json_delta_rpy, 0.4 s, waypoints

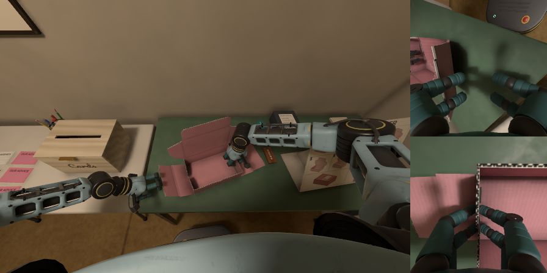R 427 -191 28, 0 0 -100, -24 97 0, 0, tips 18 -8 131, 19 6 127, -19 7 126, -19 -7 126. L 342 167 46, 12 -55 -83, -19 80 -56, 38, tips 19 27 112, 19 -27 111, -19 -27 112, -19 27 111. Base. Head -8 55. Camera 124 -9 702, 57 -8 -82, -14 -99 0

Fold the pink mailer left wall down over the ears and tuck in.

{"right": {"position": {"x": 0.3, "y": -1.1, "z": -2.0}, "rotation": {"roll": 0.1, "pitch": 0.2, "yaw": 0.1}, "thumb": {"thumb_x": -0.2, "thumb_y": 10.2, "thumb_z": -4.3}, "index": {"index_x": 0.0, "index_y": -11.0, "index_z": -5.7}, "middle": {"middle_x": 0.0, "middle_y": -12.6, "middle_z": -6.5}, "ring": {"ring_x": 0.0, "ring_y": 12.5, "ring_z": -6.5}}, "left": {"position": {"x": 13.1, "y": -51.6, "z": 25.2}, "rotation": {"roll": 0.2, "pitch": 0.0, "yaw": 0.8}, "thumb": {"thumb_x": 0.0, "thumb_y": -0.3, "thumb_z": -0.4}, "index": {"index_x": 0.0, "index_y": -0.3, "index_z": 0.1}, "middle": {"middle_x": 0.0, "middle_y": -0.9, "middle_z": 0.0}, "ring": {"ring_x": 0.0, "ring_y": 0.3, "ring_z": 0.1}}, "base": {"forward": 0.1, "left": 0.4, "turn_left": 0.0}, "head": {"pan": 0.1, "tilt": 0.0}}
